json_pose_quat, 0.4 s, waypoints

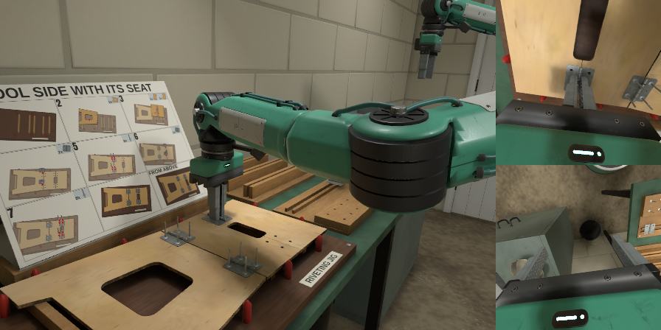R 458 -344 320, 0 0 -100, 0 100 0, 110. L 662 453 40, 0 0 -100, 1 100 0, 5. Base. Camera 218 972 338, 56 -78 -27, -81 -59 4
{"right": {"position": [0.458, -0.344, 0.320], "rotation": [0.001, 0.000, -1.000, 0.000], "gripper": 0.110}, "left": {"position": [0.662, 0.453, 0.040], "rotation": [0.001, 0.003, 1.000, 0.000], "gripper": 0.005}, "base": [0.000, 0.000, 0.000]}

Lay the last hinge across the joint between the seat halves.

{"left": {"position": [0.661, 0.453, 0.046], "gripper": 0.016}}
